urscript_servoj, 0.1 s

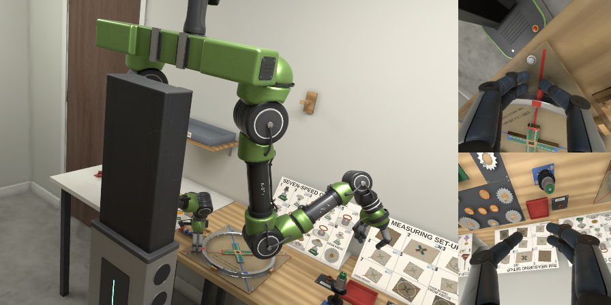R joints 36 7 123 -24 -91 -121, 455 -517 324, 37 -4 -93, 10 99 0, 38, tips 0 -28 145, 12 27 147, -12 27 147. L joints -29 -16 97 -30 -75 -99, 334 114 19, -13 -13 -98, 69 70 -18, 14, tips 0 15 145, 12 -16 146, -12 -17 147. Torso joints 795. Base. Camera -752 -695 914, 79 52 -31, 59 -80 16
servoj([0.6273, 0.1144, 2.1491, -0.4252, -1.5861, -2.1121]) # right
rq_move(178) # right
set_thumb([0.000, -0.028, 0.145]) # right
set_index([0.012, 0.027, 0.147]) # right
set_middle([-0.012, 0.027, 0.147]) # right
servoj([-0.5048, -0.2817, 1.7008, -0.5191, -1.3041, -1.7335]) # left
rq_move(226) # left
set_thumb([0.000, 0.015, 0.145]) # left
set_index([0.012, -0.016, 0.146]) # left
set_middle([-0.012, -0.017, 0.147]) # left
set_torso([0.795])
set_base([0.000, 0.000, 0.0000])

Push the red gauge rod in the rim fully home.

rq_move(177) # right
servoj([-0.5171, -0.2802, 1.6986, -0.5205, -1.3092, -1.7220]) # left
rq_move(221) # left
set_thumb([0.000, 0.018, 0.146]) # left
set_middle([-0.012, -0.017, 0.146]) # left
set_base([0.000, 0.000, 0.0004])
